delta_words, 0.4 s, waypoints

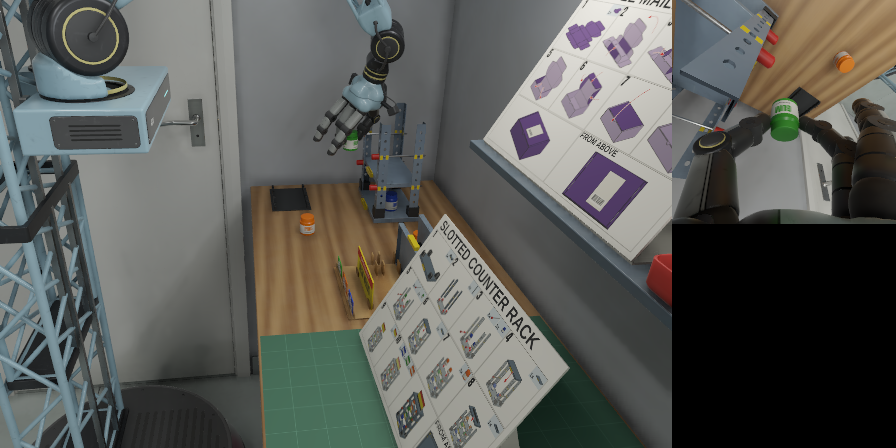R 57 466 1445, -26 93 26, -72 -1 -69, 34, tips 0 -29 176, 30 98 176, 0 28 178, -30 96 176. Base. Camera 1509, 1 45 89, 100 -3 0

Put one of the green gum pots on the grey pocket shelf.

R right 95 up 68 away 115 tipaway 1 cw 23 close 15t500512496i500500500m500479493r500500500 B500500500
